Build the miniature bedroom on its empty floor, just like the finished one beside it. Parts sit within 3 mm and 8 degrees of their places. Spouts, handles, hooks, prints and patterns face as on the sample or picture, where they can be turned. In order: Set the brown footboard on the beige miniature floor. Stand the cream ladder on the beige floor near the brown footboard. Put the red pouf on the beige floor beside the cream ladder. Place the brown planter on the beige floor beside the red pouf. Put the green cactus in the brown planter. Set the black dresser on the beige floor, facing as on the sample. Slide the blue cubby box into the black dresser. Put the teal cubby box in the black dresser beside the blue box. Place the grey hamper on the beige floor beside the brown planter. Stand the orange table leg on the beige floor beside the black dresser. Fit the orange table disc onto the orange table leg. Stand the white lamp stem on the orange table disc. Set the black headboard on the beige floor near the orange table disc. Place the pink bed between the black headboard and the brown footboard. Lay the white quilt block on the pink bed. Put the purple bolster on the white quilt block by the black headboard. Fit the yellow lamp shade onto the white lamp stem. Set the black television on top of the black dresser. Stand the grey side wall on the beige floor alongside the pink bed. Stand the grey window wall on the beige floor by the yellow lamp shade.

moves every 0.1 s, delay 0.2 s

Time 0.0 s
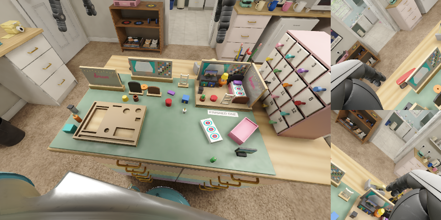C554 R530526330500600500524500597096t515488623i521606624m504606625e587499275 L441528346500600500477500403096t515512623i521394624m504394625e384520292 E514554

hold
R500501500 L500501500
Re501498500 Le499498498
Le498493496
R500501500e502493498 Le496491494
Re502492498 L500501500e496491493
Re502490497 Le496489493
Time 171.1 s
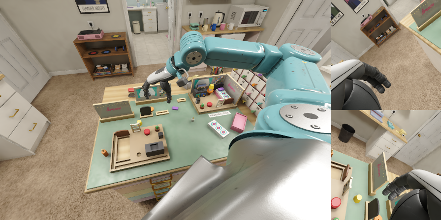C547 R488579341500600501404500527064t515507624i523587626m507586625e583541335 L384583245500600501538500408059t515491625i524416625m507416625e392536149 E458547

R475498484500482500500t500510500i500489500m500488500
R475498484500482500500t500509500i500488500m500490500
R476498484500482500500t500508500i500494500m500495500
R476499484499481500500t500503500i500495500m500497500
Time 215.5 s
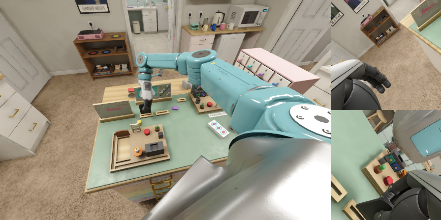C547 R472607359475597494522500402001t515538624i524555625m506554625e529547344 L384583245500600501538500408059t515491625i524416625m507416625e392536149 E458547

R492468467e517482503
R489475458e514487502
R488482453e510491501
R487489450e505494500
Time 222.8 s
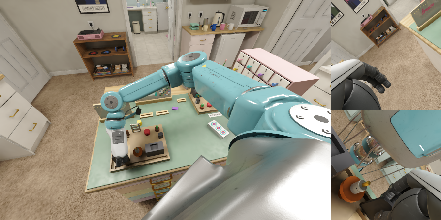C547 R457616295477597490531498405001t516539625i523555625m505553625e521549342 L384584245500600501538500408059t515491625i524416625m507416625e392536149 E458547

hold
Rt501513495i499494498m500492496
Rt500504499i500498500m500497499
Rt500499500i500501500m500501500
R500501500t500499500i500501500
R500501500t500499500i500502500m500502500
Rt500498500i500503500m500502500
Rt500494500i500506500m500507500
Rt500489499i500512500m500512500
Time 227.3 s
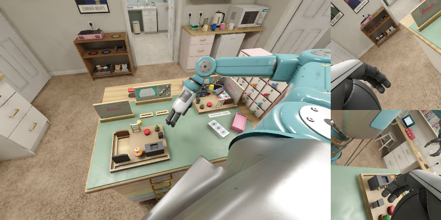C547 R516599333490599509426499432064t515508624i524586625m506586625e601540321 L384583245500600501538500408059t515491625i524416625m507416625e392536149 E458547

R537500513499519499500e522503466
R538501511499519499500e520503465
R538501510498519499500e516503467
R538502510498518499500e514501468
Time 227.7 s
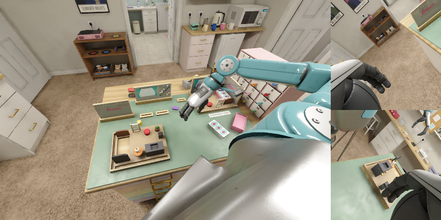C547 R534600339494599509409498459064t515508624i524586625m506586625e611542306 L384584245500600501538500408059t515491625i524416625m507416625e392536149 E458547

R539502509498519499500e511501469
R540502508498519499500e511501467
R540503507498519499500e508501470
R540504506498519499500e507500470
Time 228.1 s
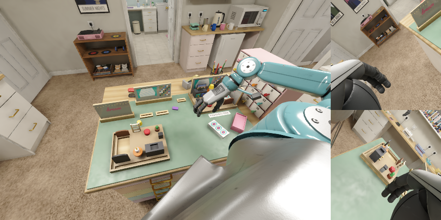C547 R549600343497600507402498483064t515508624i524586625m506586625e617543292 L384584245501600500538500408059t515491625i524416625m507416625e392536149 E458547

R540504506498519499500
R540505505498519499500
R541506504498519500500
R542508503498519500500
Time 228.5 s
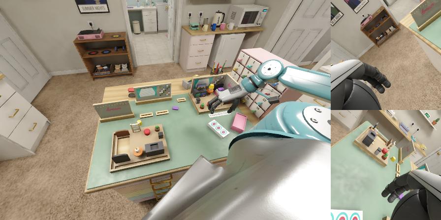C547 R566602345500600505401499511064t515508624i524586625m506586625e619542280 L384583245500600501538500408059t515491625i524416625m507416625e392536149 E458547

R541510503498518500500
R539513503498518500500
R537515502499517500500
R530519501499514500500
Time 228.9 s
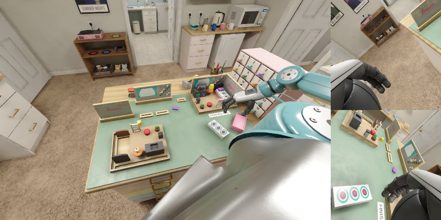C547 R584606347500600501408499538064t515508624i524586625m506586625e620543272 L384583245500600501538500408059t515491625i524416625m507416625e392536149 E458547

R523521502499510500500
R513519502500506500500
R506516501
R502510499
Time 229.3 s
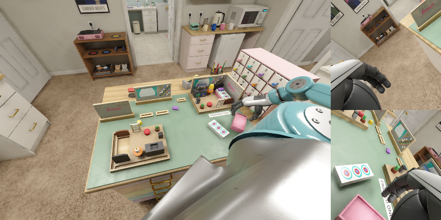C547 R594614347499600500415499552064t515508624i524586625m506586625e619546269 L384583245500600501538500408059t515491625i524416625m507416625e392536149 E458547

R500503500500500499500
hold
hold
R500504499
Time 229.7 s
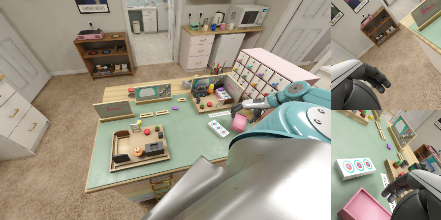C547 R595617347500600500415500553064t515508624i524586625m506586625e619547270 L384583245500600501538500408059t515491625i524416625m507416625e392536149 E458547

R500509499499500500500
R500511500
R499511500
R499509500
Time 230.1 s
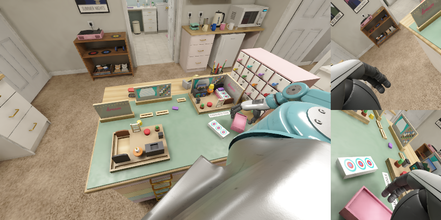C547 R595620347500600500415500553064t515508624i524586625m506586625e619548271 L384583245500600501538500408059t515491625i524416625m507416625e392536149 E458547

R500506500
R500503500
hold
hold
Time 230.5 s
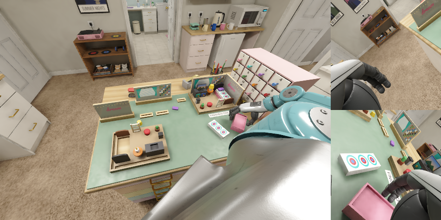C547 R594623347500600500415500553064t515508624i524586625m506586625e619549271 L384583245500600501538500408059t515491625i524416625m507416625e392536149 E458547

hold
Rt500506500i500495500m500495500
hold
Rt500506500i500495500m500495500
Rt500505500i500495500m500495500
Ri500495500m500495500
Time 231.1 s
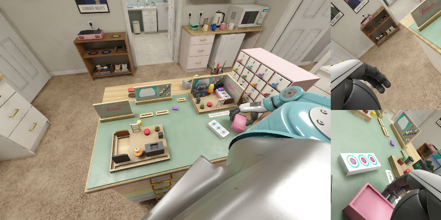C547 R594623347500600500415500553052t515513624i524580625m506580625e619549271 L384583245500600501538500408059t515491625i524416625m507416625e392536149 E458547

Rt500499500i500499500m500495500
Rt500505500i500498500m500498500
Rt500512499i500496500m500497499
Rt501518498i499493499m500495498
Rm500494498
R500497500t501516498i499491499m500491498
R500492500
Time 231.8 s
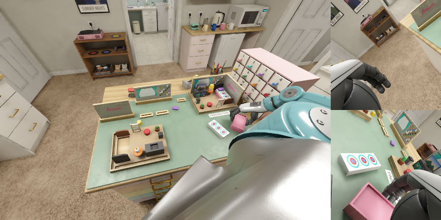C547 R594623347500600500415500553049t515515624i524579625m506579625e619549271 L384583245500600501538500408059t515491625i524416625m507416625e392536149 E458547

R499484500
R497477501
R493470501500499500500
R488464501500498500500e501487497
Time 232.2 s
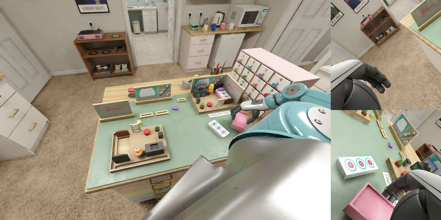C547 R594615347500600500415500553049t515515624i524579625m506579625e619546270 L384583245500600501538500408059t515491625i524416625m507416625e392536149 E458547

R480460501500497500500
R470460502500495500500
R461464502500494500500
R455470502500494501500
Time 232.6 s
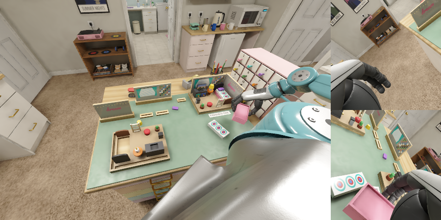C547 R585600348500600500413500549049t515515624i524579625m506579625e620540270 L384583245500600501538500408059t515491625i524416625m507416625e392536149 E458547

R452476502500493501500
R450481502500492500500
R448485501500492500500
R447488499500492501500
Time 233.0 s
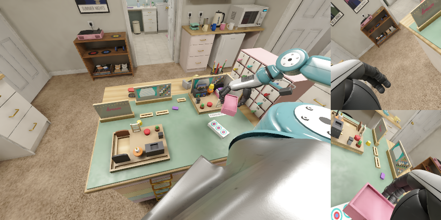C547 R562588348501600500408501538049t515515624i524579625m506579625e619534278 L384583245500600500538500408059t515491625i524416625m507416625e392536149 E458547

R447490498500492501500e493500535
R447492496500492501500e490502538
R446494495500492501500
R447496492500492500500
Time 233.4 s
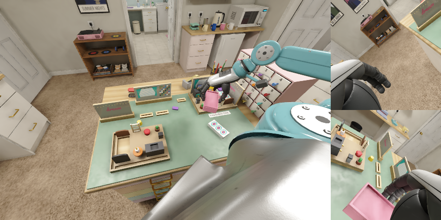C547 R539585347500600500404500527049t515515624i524579625m506579625e616534293 L384583245500600501538500408059t515491625i524416625m507416625e392536149 E458547

R447497490500492500500
R447499488500492501500
R447499487500492501500
R448499484500491500500
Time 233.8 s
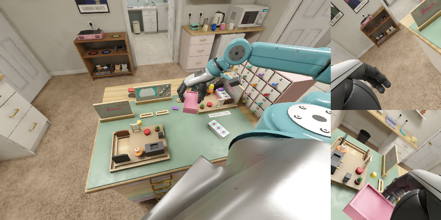C547 R519584343500600499401500517049t515515624i524579625m506579625e608534311 L384584245500600500538500408059t515491625i524416625m507416625e392536149 E458547

R449500482500491500500
R450500480500492501500
R451500479500492501500
R451499477501492501500e454508532
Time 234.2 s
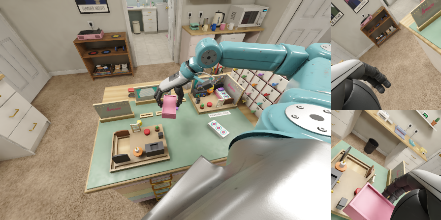C547 R497584335501600499400501504049t515515624i524579625m506579625e593538329 L384583245500600500538500408059t515491625i524416625m507416625e392536149 E458547

R451501476500492500500e450506529
R452502475500492500500e447506525
R454507474500492501500e446508519
R455513474500492501500e449510515
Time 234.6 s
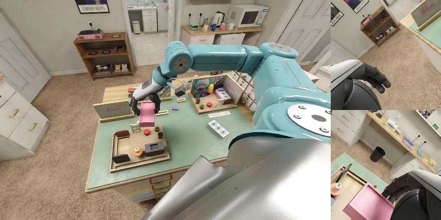C547 R476585325501600499400501492049t515515624i524579625m506579625e571542342 L384584245500600500538500408059t515491625i524416625m507416625e391536149 E458547

R459522475500493501500
R464531478500494501500
R472537482500495501500
R481540488500496500500
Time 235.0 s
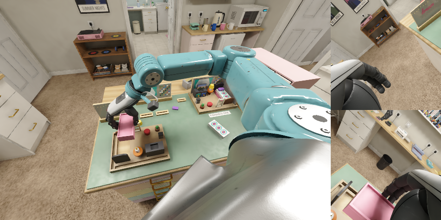C547 R459593314500600499402500482049t515515624i524579625m506579625e550547346 L384583245500600500538500408059t515491625i524416625m507416625e392536149 E458547

R489539493
R495534497
R498526498
R500518499
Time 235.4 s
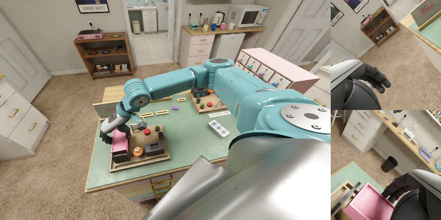C547 R453609310501600499402501478049t515515624i524579625m506579625e543556344 L384583245500600501538500408059t515491625i524416625m507416625e392536149 E458547

R500511500
R500505501
hold
hold
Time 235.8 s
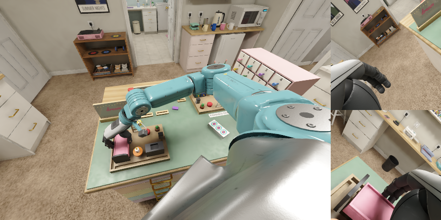C547 R453615310500600499402500478049t515515624i524579625m506579625e543559343 L384583245500600501538500408059t515491625i524416625m507416625e392536149 E458547

hold
R500501499t502517497m500493499
R500502499499499499500
R500503500
R499503500
R500503500
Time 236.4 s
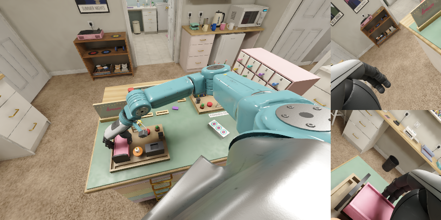C547 R453616310501600498403501477049t516515624i524579625m506579625e542559343 L384583245500600501538500408059t515491625i524416625m507416625e392536149 E458547

R500502500
R500502501
R500503500
R500503500
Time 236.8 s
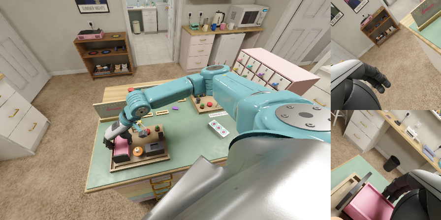C547 R453617310501600498403501477049t516515624i524579625m506579625e542560343 L384583245500600501538500408059t515491625i524416625m507416625e392536149 E458547

R500503500
hold
hold
hold
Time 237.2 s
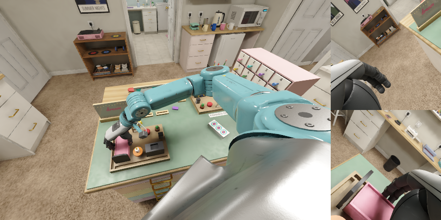C547 R453618310501600498403501477049t516515624i524579625m506579625e542561343 L384583245500600501538500408059t515491625i524416625m507416625e392536149 E458547

R500502500
R500504500
R500505500
R500504500
Re499497500
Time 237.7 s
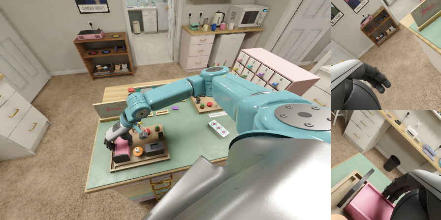C547 R453619310501600498403501477049t516515624i524579625m506579625e542561343 L384583245500600501538500408059t515491625i524416625m507416625e392536149 E458547

hold
Rt500516497m500492498
hold
Rt500512498i500493499m500494499
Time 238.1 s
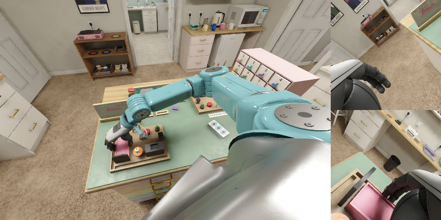C547 R453620310501600499403501477049t516515624i524579625m506579625e542561343 L384584245500600501538500408059t515491625i524416625m507416625e392536149 E458547

Rt500504500i500498500m500498500
Rt501500500i500501500m500501500
Rt500499500i500502500m500502500
Rt500499500i500502500m500502500
Rt500498500i500503500m500503500
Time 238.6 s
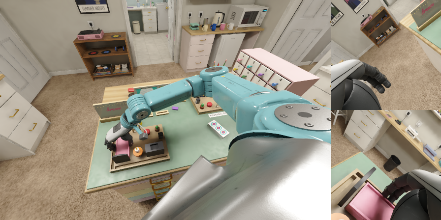C547 R453620310501600498403501477053t516513624i524581625m506581625e542561343 L384584245500600501538500408059t515491625i524416625m507416625e392536149 E458547

Rt500494500i500505500m500505500
Rm500505500
hold
hold
R500499500
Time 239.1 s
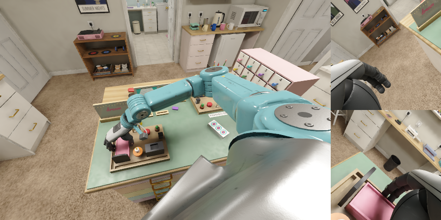C547 R453620310501600498403501477063t516507624i524586625m506586625e542561343 L384584245500600501538500408059t515491625i524416625m507416625e392536149 E458547

R500494500
R501487500
R507481501
R515479503500499500500
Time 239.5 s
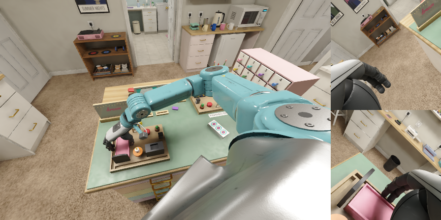C547 R453618310501600498403501477064t515507624i524586625m506586625e542560343 L384584245500600501538500408059t515491625i524416625m507416625e392536149 E458547

R529481506500497500500
R541486510500496500500
R549490512500496500500
R553493512500495500500
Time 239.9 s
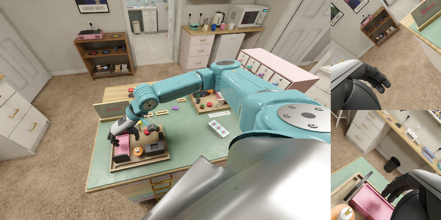C547 R467609314501600499404500473064t516507624i524586625m506586625e555554344 L384584245501600501538500408059t515491625i524416625m507416625e392536149 E458547

R555495512500495500500
R555497513500495500500
R555498513500495499500
R555499513500495499500
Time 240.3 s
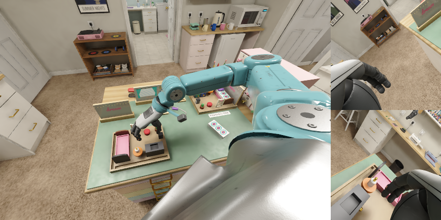C547 R490607319500600499406500466064t516507624i524586625m506586625e579547337 L384584245501600501538500408059t515491625i524416625m507416625e392536149 E458547

R555500513500495500500
R555500513500495500500
R555501513500494499500e533485466
R555502513500494499500e527487466
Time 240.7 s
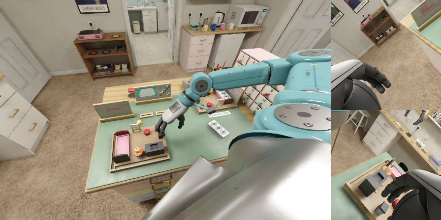C547 R511607324500600499408500461064t516507624i524586625m506586625e599538323 L384584245501600501538500408059t515491625i524416625m507416625e392536149 E458547

R554502513500495500500
R555503513500495499500
R555505513501494499500
R554507513501494500500
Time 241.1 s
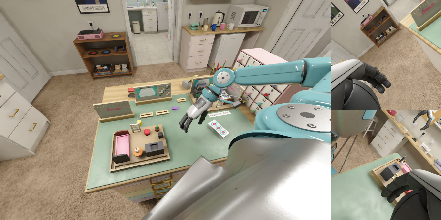C547 R535608330500600499411500454064t516507624i524586625m506586625e609533309 L384583245501600501538500408059t515491625i524416625m507416625e392536149 E458547

R552509512500495500500
R548512511500496499500
R539516510500496499500
R529518507
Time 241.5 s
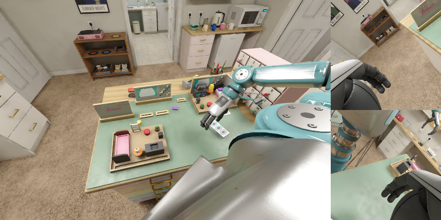C547 R557611335500600500415499448064t516507624i524586625m506586625e613531301 L384583245500600501538500408059t515491625i524416625m507416625e392536149 E458547

R517518504500498500500
R508516502e499507504
R502509501
R500503500501500499500
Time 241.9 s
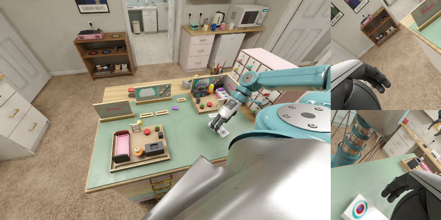C547 R565619337499600500416499445064t516507624i524586625m506586625e613533303 L384584245500600501538500408059t515491625i524416625m507416625e392536149 E458547

hold
R500500500
Rt500504500i500497500m500497500
R500504501i500499500m500498500
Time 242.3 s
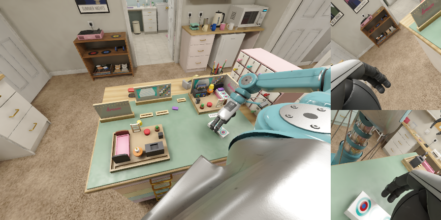C547 R565620337500600500416500445064t516507624i524586625m506586625e613533303 L384584245500600501538500408059t515491625i524416625m507416625e392536149 E458547

R499509501t500509500i499496500m500496499
R499511501t500501500i500499500m500499500
R500510500t500506500i500496500m500496500
R500508500t499498500i500499500m500499500
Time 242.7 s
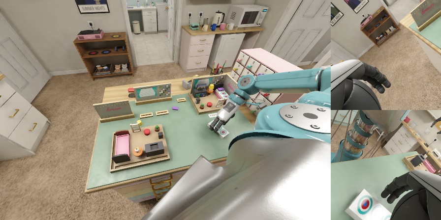C547 R565623338500600500416500445055t516513624i524583625m506583625e612534304 L384584245500600501538500408059t515491625i524416625m507416625e392536149 E458547

R500506500
Ri500501500m500501500
hold
hold
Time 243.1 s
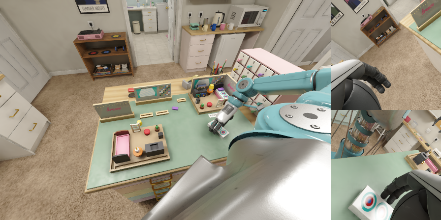C547 R565625338500600500416500445055t515512624i524582625m506582625e611535306 L384584245500600501538500408059t515491625i524416625m507416625e392536149 E458547

Rt500505500i500495500m500495500
hold
Rt500505500i500495500m500495500
Rt500504500i500495500m500495500
Rt500504500i500495500m500495500
